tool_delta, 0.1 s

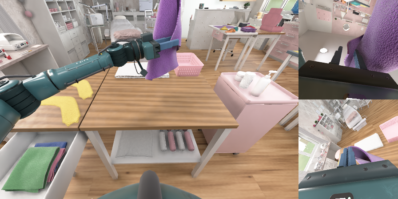R 71 -102 504, -34 34 88, 87 46 15, 3. L 86 118 475, 94 -15 30, -30 2 95, 36. Base. Head 0 40. Camera 1281, 0 64 77, 100 0 0

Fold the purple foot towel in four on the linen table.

R500500500500500500498 L500500500 B500500500
